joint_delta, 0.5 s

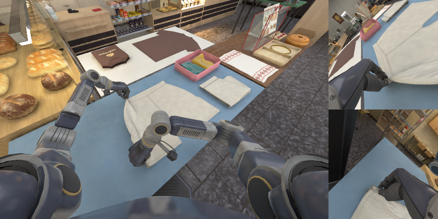R joints 10 48 -83 108 73 -78 -37, 206 94 74, 0 0 -100, -61 79 0, 0, tips 15 41 125, 22 53 126, 2 49 126, -13 47 122, -28 49 109. L joints 44 58 -58 60 76 -72 -52, 604 262 59, 1 -1 -100, -61 80 -2, 0, tips 16 -39 125, 21 -54 127, 6 -53 126, -13 -47 122, -28 -49 109. Torso joints 602. Base. Head 0 54. Camera 107 1 613, 58 0 -81, 0 -100 0

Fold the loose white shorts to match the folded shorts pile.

R505499502500505499494500t504538480i496478490m503489494r500500500l500500500 L492508499494498495507500t505460479i498525489m499512494r500499500l500500500
